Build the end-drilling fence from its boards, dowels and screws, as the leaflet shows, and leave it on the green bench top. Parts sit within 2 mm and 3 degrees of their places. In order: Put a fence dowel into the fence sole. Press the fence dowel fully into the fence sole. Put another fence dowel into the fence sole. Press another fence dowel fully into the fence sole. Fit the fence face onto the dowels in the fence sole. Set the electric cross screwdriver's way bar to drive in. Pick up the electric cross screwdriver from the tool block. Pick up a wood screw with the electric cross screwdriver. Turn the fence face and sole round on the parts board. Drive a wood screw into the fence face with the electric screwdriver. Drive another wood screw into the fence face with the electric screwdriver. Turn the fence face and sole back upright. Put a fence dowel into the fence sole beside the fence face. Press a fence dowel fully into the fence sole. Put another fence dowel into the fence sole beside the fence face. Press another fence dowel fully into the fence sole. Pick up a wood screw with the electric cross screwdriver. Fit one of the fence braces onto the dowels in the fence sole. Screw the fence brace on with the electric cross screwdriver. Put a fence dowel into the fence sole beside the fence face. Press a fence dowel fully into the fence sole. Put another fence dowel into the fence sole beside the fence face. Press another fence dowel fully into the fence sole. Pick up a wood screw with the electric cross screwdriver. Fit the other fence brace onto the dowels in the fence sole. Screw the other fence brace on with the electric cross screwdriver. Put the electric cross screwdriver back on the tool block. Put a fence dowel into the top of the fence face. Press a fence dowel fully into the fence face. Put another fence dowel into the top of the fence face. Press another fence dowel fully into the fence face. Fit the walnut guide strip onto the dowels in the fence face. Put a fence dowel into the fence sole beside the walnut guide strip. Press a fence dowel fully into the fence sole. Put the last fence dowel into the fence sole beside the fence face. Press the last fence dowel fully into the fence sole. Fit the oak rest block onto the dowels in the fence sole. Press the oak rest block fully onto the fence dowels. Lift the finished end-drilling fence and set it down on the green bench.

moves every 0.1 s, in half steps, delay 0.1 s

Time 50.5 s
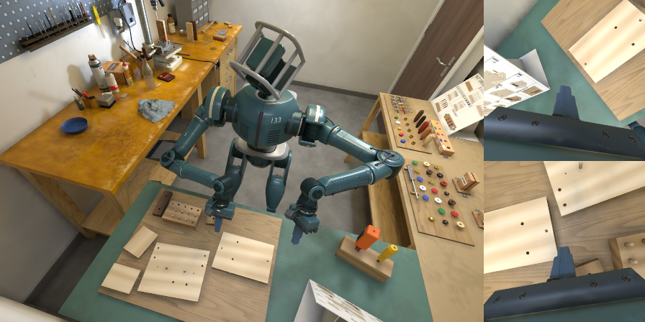C547 R487729361491591460403501525000e434698427 L558706340486589457455533583000e637650389

L480556507510444523500
L480556507510446523500
L481558506510446525500e480524484
L481558506510446525500
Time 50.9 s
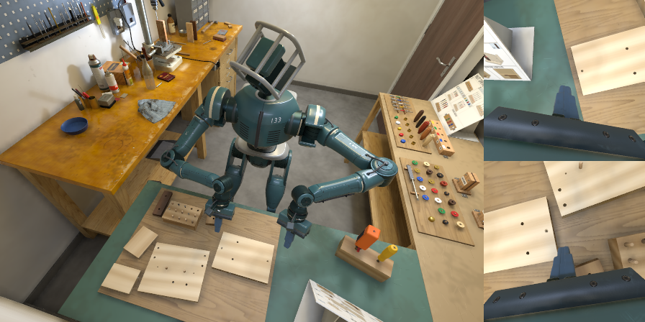C547 R487729361491591460403501525000e434698427 L553718341487590459422517560000e633655385

L481554506509450523500
L485544505508460518500
L490528505506472513500
L495514502502486505500
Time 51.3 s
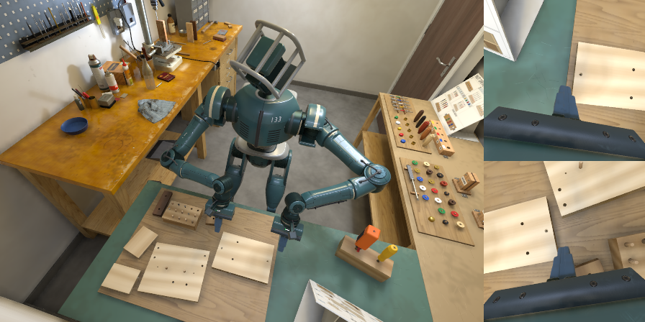C547 R487729361491591460403501525000e434698427 L550729343488591461405500531000e628661382

hold
L500500500500500500500
hold
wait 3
Re493492495
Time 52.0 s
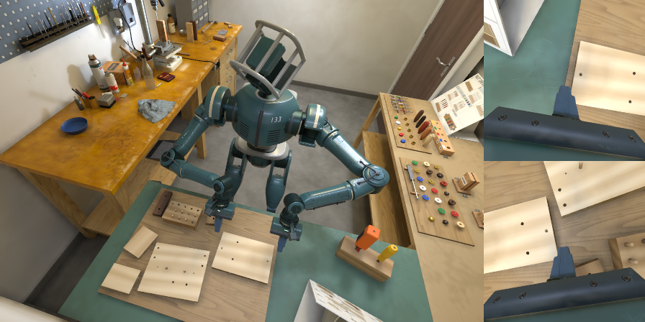C547 R487729361491591460403501525000e434698427 L549730343488591461404499527000e628663382

Re483468487
Re476448484
R500500500e476438484
R500502500e480436484
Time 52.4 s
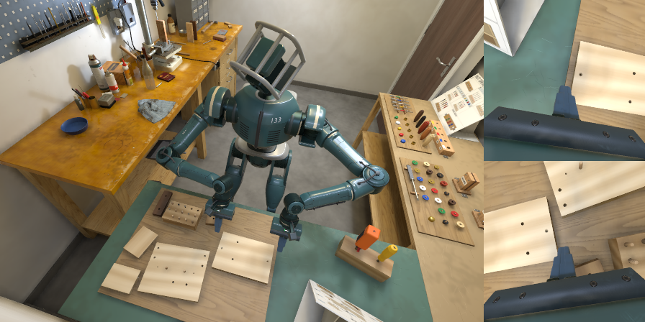C547 R487729361491591460403501525000e431691425 L550730343488591461404499527000e628663382

Re484438485
Re488438487
Re493450489
hold
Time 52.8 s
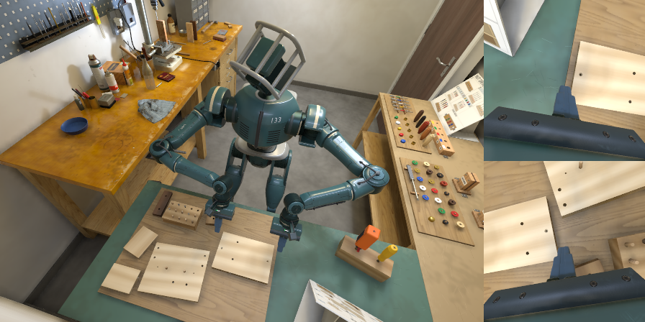C547 R487729360491591459403501525000e428678421 L550730343488591461404499527000e628663382

hold
R500500500
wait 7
R501506498 L497508501
R504514495 L497516503502498501500e495498496
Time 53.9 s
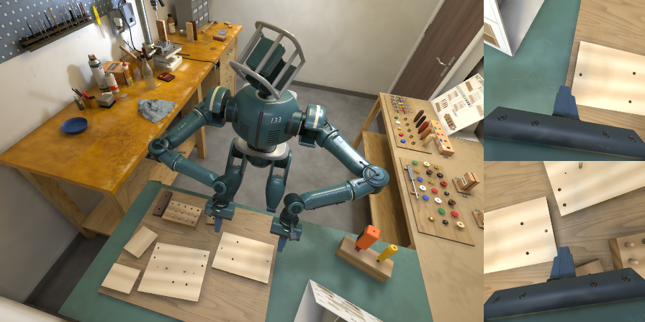C547 R487729361491591460403501525000e428675421 L550730343488591461404499527000e628663382

R505524493500498500500 L495526507
R505528491 L493530506501498503500
R505530493e510506497 L495534507
R503532497 L499534504
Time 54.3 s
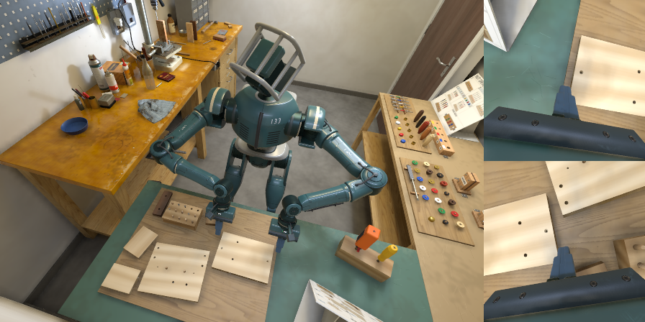C547 R488733359491591460403501525000e429678420 L548735344487591461403498526000e626664381

R503526499 L497528501
R504520500 L496522500
R504510500 L496510500
R504504500 L495504502
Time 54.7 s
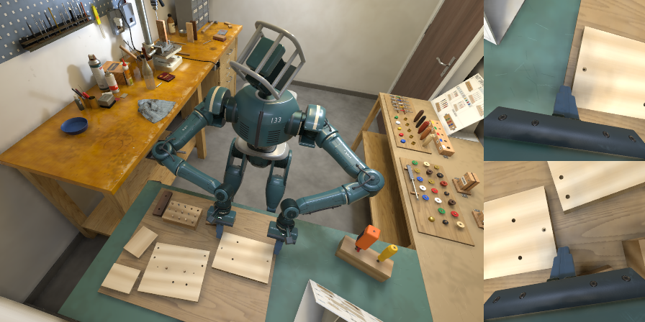C547 R489739358491591460403501525000e431680420 L548741344487591462403497526000e625667381

hold
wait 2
R501500498 L498500499
R504500500 L496500500
R507500498 L493500502
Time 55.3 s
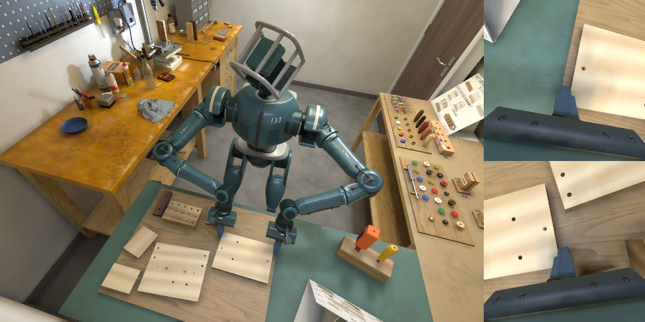C547 R490740358491591460403501525000e431680420 L547741345487591462403497526000e624667380

R510500497 L491500501
hold
hold
R509496499 L492496503499502502500
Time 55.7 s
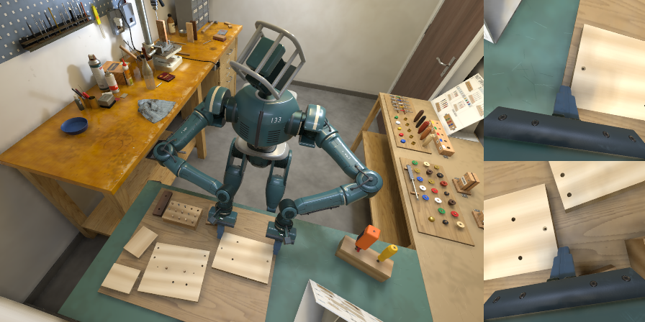C547 R490740358490591460403500525000e432680419 L547741345488591461403498525000e624667380

R508488501496498499500 L492486505497502503500
R509472504489498500500 L493472506490500505500
R511456504482498502500 L493456508483500506500
R511450504476498502500 L493448508477502509500
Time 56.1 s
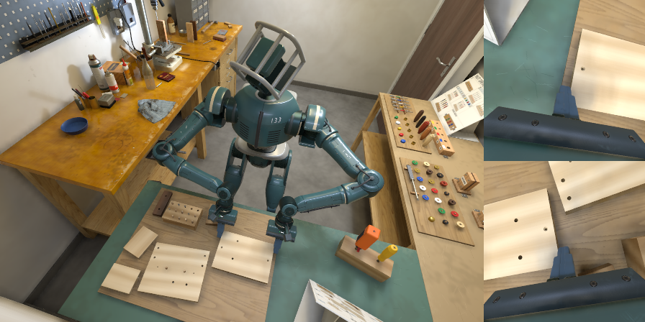C547 R490736359488589456403500525000e431679419 L547738345488589457403499525000e625667380

R510446502471498504500 L494448504473502509500
R510446497471498504500 L491446501470502510500
R507448492473498505500 L491448496473502509500
R505452487482496502500 L489450489482502508500
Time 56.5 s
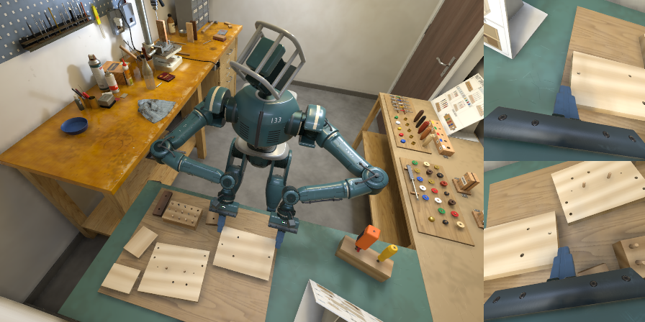C547 R490726359484578440403500525000e429677420 L547728345484579441403499525000e629666383

R503458480494496500500 L487456484494502504500
R502464477508498497500 L488462481509502499500
R502470477520498493500 L488470481520502497500
R502474477527498491500 L486474480527502495500
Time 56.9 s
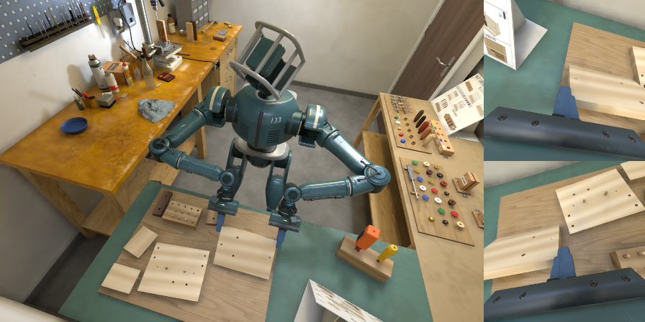C547 R489718355484579440403500525000e429673419 L546720341484579441403499525000e629663383

R503478475530498490500 L486478480532502495500
R501480475530498490500 L486480480532502495500
R502482473530498490500 L486482480532502495500
R502484473530500490500 L485484477532502495500
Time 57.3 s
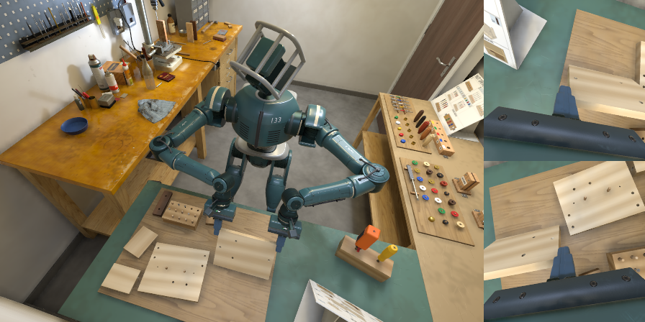C547 R488714350490591459403500525000e431669417 L545716337489591460403499524000e624658380

R502488471530500490500 L485486477532502495500
R501490470529498492500 L486488475530502494500
R501494470527498491500 L484492475527502495500
R501498470527500491500 L484494475527502495500
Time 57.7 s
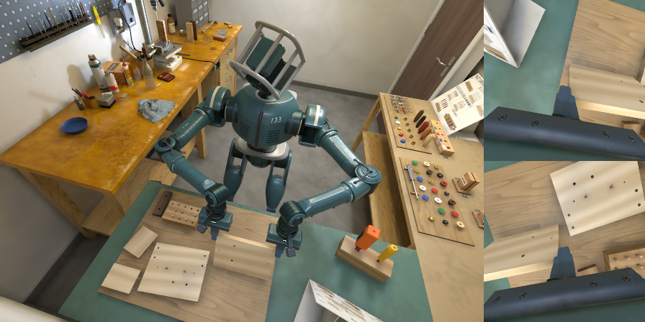C547 R486711345495598481403500525000e438666412 L544713331494598482403499524000e615656376

R499502470524500492500 L484498475527502495500
R499504468522500493500 L485502473525502497500
R498506467522500493500 L483504472522500498500
R498506471517500494500 L485508477518500498500
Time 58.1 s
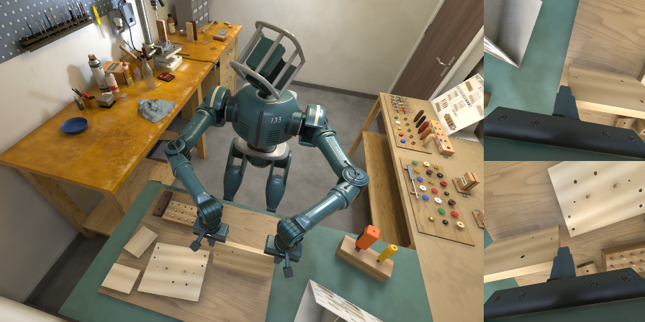C547 R485710339501600499403501525000e449664406 L542712325498600501403498524000e603656372

R500508478512500496500 L487508484513502499500
R503508486508500497500 L488508491509502499500
hold
hold
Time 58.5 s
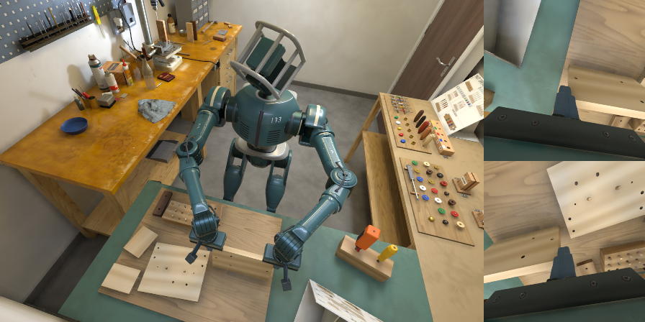C547 R484710335503600508403501526000e461662402 L541712321501600509403498524000e593656371

R505510498 L490508503
hold
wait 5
R505510493 L488508498
R503510486 L488508493
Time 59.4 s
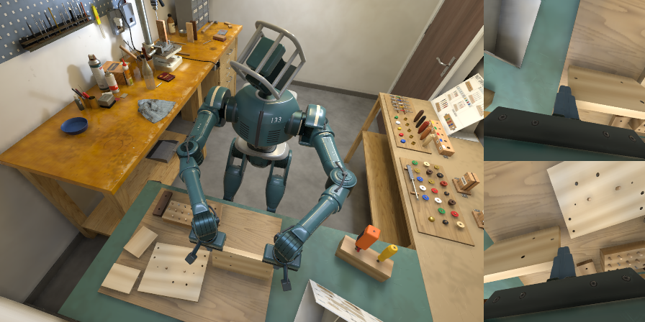C547 R484710335503600508403501526000e461662402 L541712321501600508403499524000e592656371

R502510484 L487508489
R502510484 L487508489
R502510488 L488508493
hold
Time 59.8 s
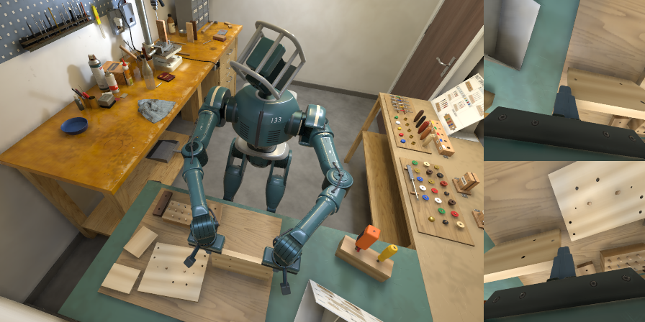C547 R484710333503600508403501526000e467661401 L540712319501600509403499524000e589657371

hold
hold
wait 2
R501510498 L496506500
R496508500 L503504499
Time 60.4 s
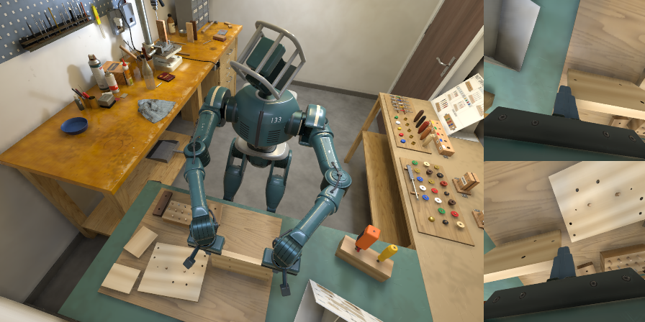C547 R483710332503600508403501526000e468660401 L540712318501600509403499524000e588657371

R486500503 L512494496
R477490504 L520476493
R480468503 L520454497
R485448505 L521440508
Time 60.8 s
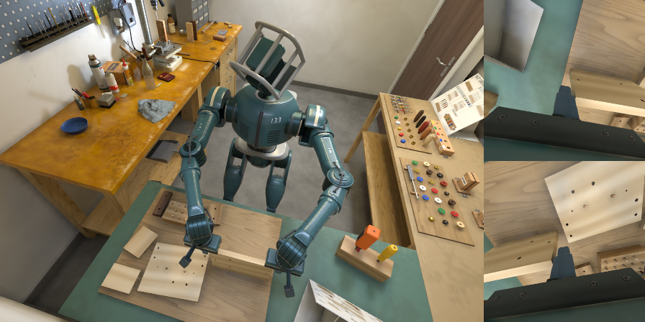C547 R480709333504600508403502526000e464660402 L543709317500600509403498525000e590656371

R490446522 L530448535
R492454544 L541462561
R492470567 L549482579
R492486583 L552496584
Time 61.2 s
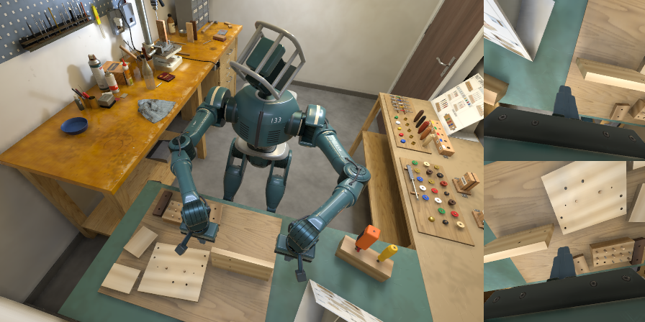C547 R478698339504600507403502525000e454657404 L550699326500600509403498525000e602651373

R492498593e406504546 L553508591
R494506600 L556516596
R494514607 L557530597e593512548
R494520607 L555542591
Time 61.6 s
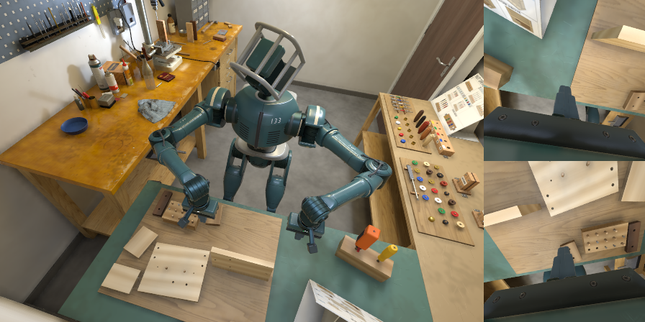C547 R476698359503600507403501525000e434658414 L562701346500600508403498525000e623652380

R492532600 L543546574
R492542593 L528544549
R496544573503500497500 L516530525
R497538548
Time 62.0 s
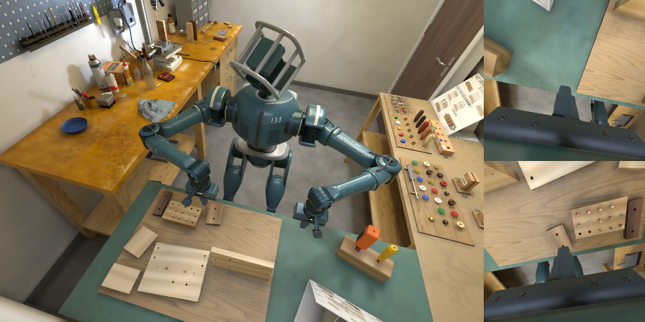C547 R475705380503600507403501525000e420662426 L570710359500600509403498525000e637656388

R499526525
hold
R500504500500500500500
hold
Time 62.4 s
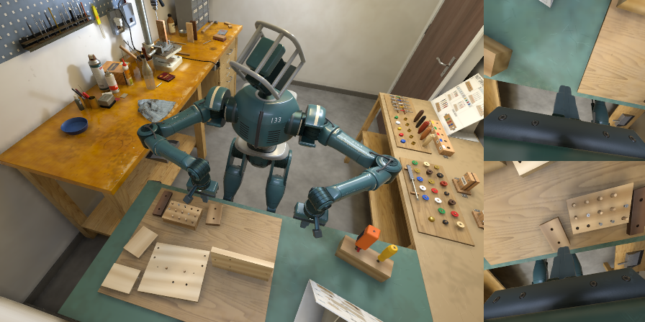C547 R474709384504600507403502525000e417665430 L571710360500600509403497525000e638656389

R500500500
hold
B500500502
B499498510
B499494524
B498489541
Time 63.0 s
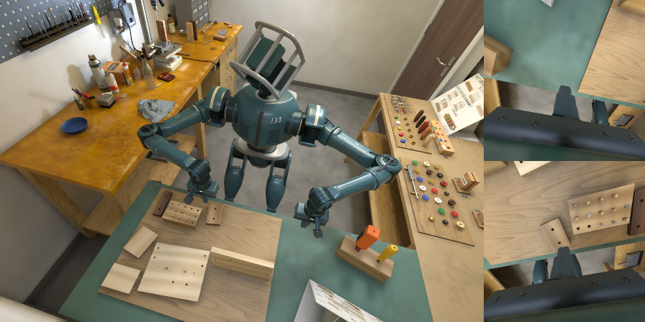C547 R475709384504600508403502524000e417665429 L572711360500600510403497524000e639656390

B498486554
B497484563
B497483569
B497483570
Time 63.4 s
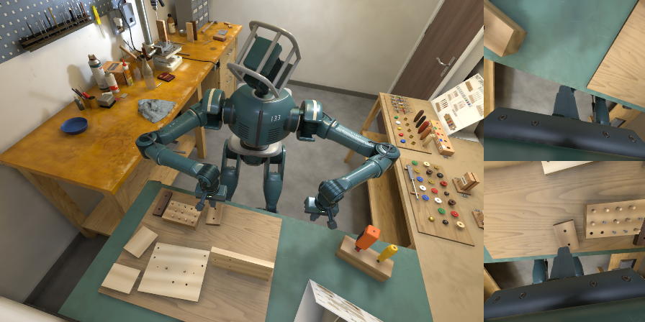C547 R484709378503600508400502510000e420665414 L584710369498600509400497509000e645656409

B498483566
B498485557
B498489546
B498493530
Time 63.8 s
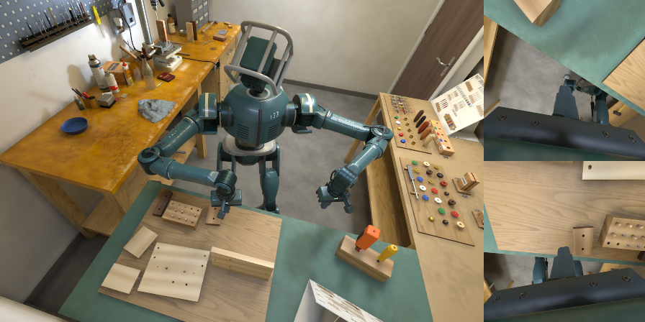C547 R498709372501600508401502490000e428665395 L597710383496600509401497489000e649656434

B499497514
hold
hold
hold
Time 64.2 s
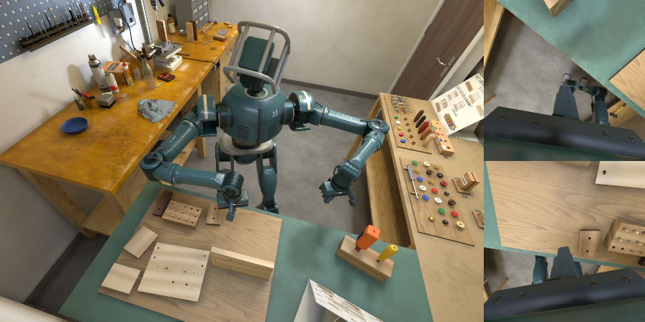C547 R502709371500600508401502484000e431665390 L600710388496600509401497483000e650656442

hold
R503492486500490500540
R509484469498480499540
R515474448496466499540
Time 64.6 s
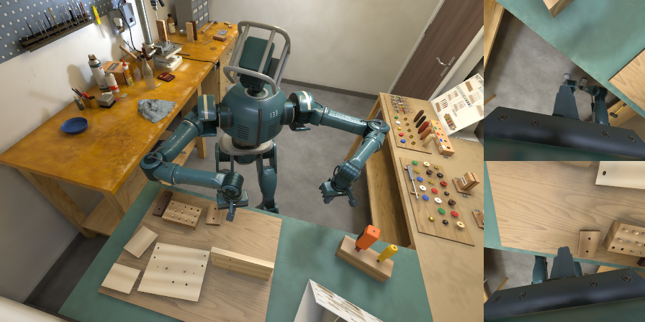C547 R502709370500600508402502482000e432665390 L600710388496600509401498483000e650656442

R519468434496454499536
R522466425496446499500
R523470423496444499500
R521476422496446499500
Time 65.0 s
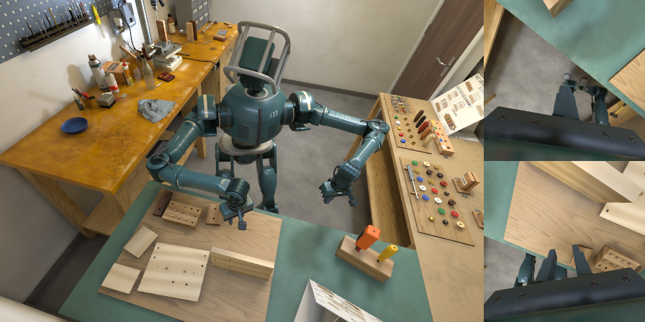C547 R506702357499600506412502452035e440662386 L600710388496600509401498483000e650656442

R522482420494446498500
R522488420494444498500
R522492420494444498500
R521498422496446499500
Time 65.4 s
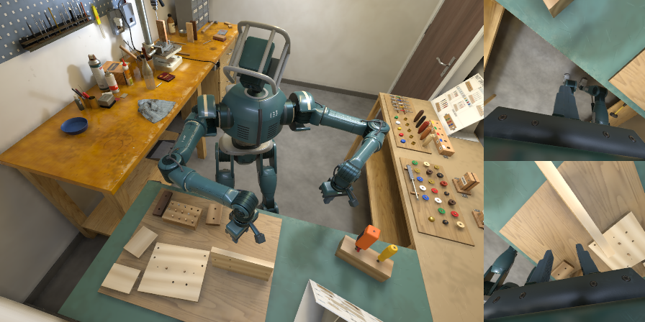C547 R511698341499600503439502421044e452658382 L600710388496600509401498483000e650656442

R521502427496448499500
R518504442496460499500
R510504461496472499500
R504502478
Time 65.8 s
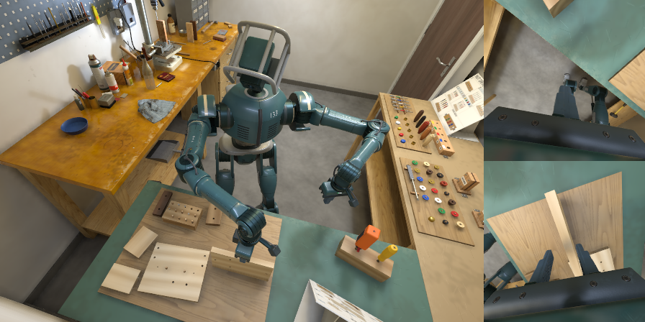C547 R515698326499600501471501404044e466655381 L600711388496600509401498483000e650656442

R501502492498496499500
hold
hold
hold
hold
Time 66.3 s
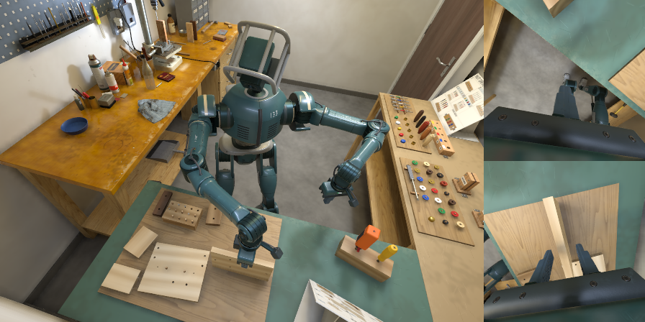C547 R516698323500600500477500403044e469655381 L600711388496600509401497483000e650656442

hold
R501508503
R500520504
R497534507
R497546507
R497552507
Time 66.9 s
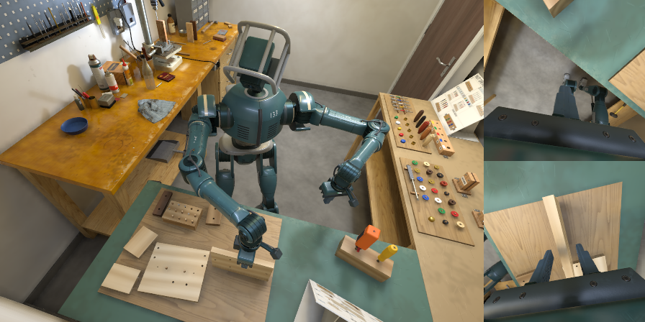C547 R515702324500600500477500403044e467657381 L600711388496600509401497483000e650656442

R500554506
R499554504
R499556502500498500500
R500552500
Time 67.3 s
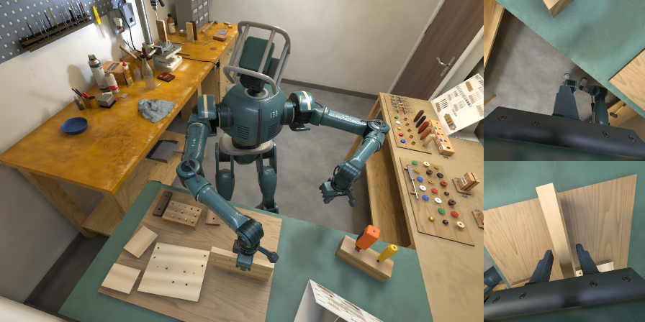C547 R515714325500600500477500403044e465663381 L600710388496600509401497483000e650656442

R500544500
R500530500
R500516500
R500506500
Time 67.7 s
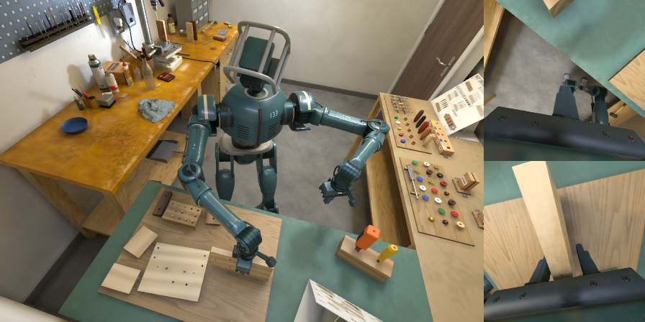C547 R515723325500600500477500403044e465668381 L600711388496600509401497483000e650656442

hold
hold
R500500500500500500460
R500500500500500500460
R500500500500500500460
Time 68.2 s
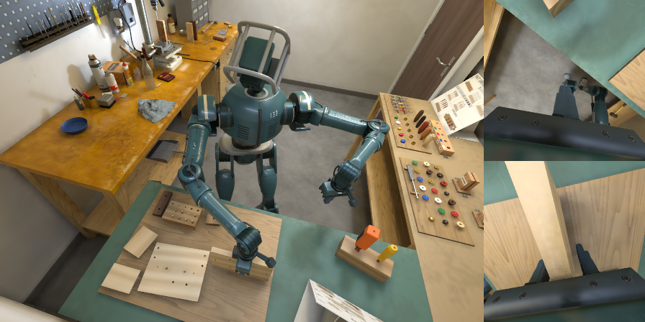C547 R515724325500600500477500403043e465668381 L600711388496600509401497483000e650656442

R500500500500500500466
hold
hold
hold
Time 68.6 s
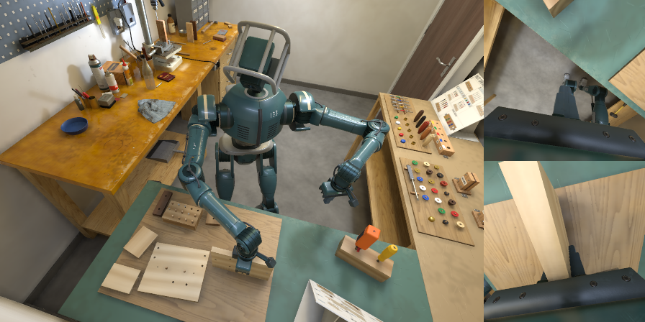C547 R515724325500600500477500403018e465668381 L600711388496600509401497483000e650656442

hold
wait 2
R500490500 L481494493496504500500
R500478500 L457488484489506502500
R492458499 L427486472481512504500
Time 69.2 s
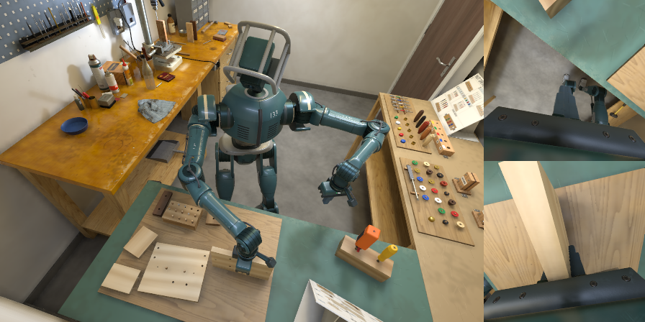C547 R515723325500600500478500403018e465668381 L598710387496600506401497485000e649656441

R477446498 L405486464474516505500
R452442497 L387488459472518506500
R426452498502498501500 L385492459472518506500
R405464496502496501500 L383494458470520506500e451496438
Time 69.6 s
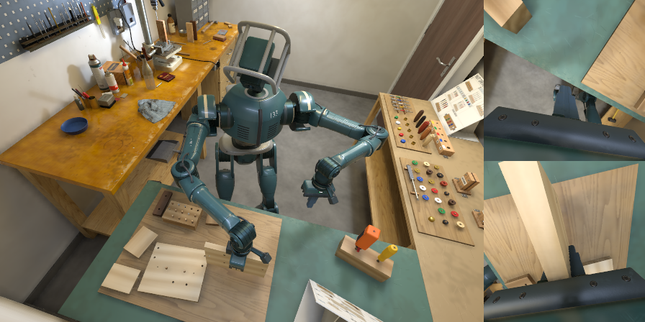C547 R508713325500600500478500403018e460663381 L577707379492599489400491498000e643656431

R396478497500494500500 L383496458469520508500e447494442
R394484498 L383498458469520508500
R394490498500496500500 L383498458472518506500
R394494498502496501500 L383500458472518506500
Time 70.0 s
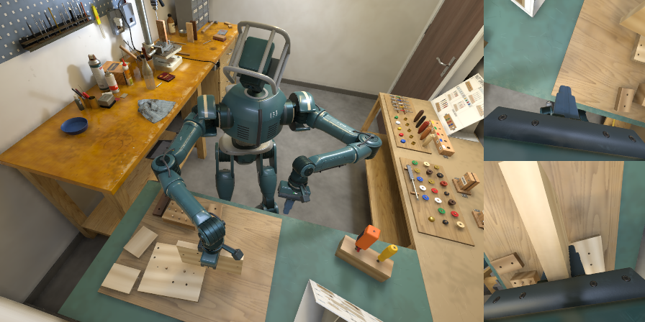C547 R485708324500600500481500402018e443661385 L551707370484594470402488515000e632655418

R394500498502496501500 L385500459469520508500
R396506497500496500500 L383502458469520508500
R403514497499496502500 L383504458470520506500e419510459
R426516498 L383504460470518506500
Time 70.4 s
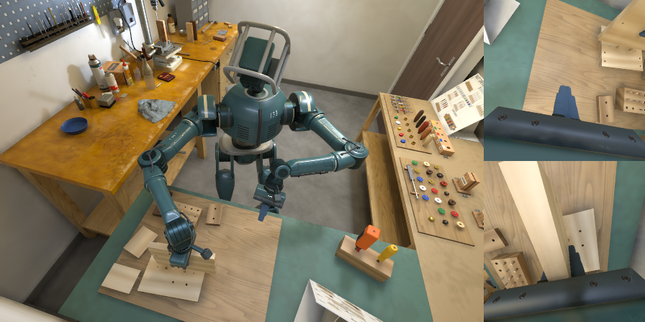C547 R463709324501600500485500401018e430662390 L526707362473585454406488531000e616658407

R451516499 L385504460469518508500
R479508499500498500500 L387506459471520508500
L387508459470520506500
R502496501 L385510460470518506500e409524487
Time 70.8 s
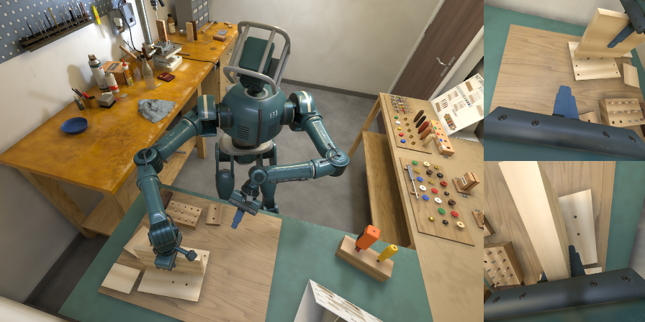C547 R454713323500600500486500401018e425663393 L500708353462572442412491547000e597662400

L386514461470518506500e408526493
L391520461472518506500e410534500
R500498500 L400526464473518505500e418540507
L424526473480514503500e436532510
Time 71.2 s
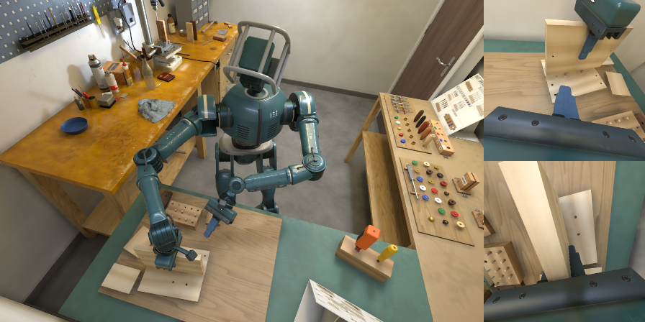C547 R454712324500600500486500401018e425663393 L475711346450557434420498560000e578668399

L453524482486508503500
L480514490
hold
L503500499498500499500
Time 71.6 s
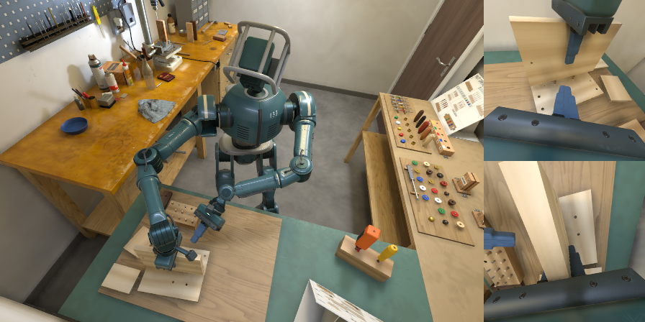C547 R454713324500600500486500401018e425663393 L466715343446550433423502564000e567674401

hold
hold
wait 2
R500502500
R500506500
